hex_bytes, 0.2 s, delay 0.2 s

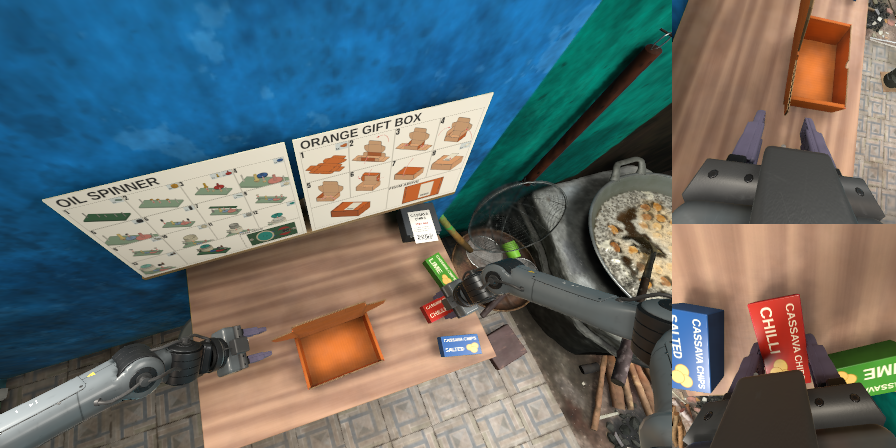R 339 961 148, -13 99 -6, -42 0 91, 55. L -187 816 34, 56 80 20, 32 1 -95, 49. Base. Head -12 66. Camera 1843, 0 91 41, 100 0 0

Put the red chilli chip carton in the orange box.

8727F55D48008008007148008008008008008007B3800800800800800
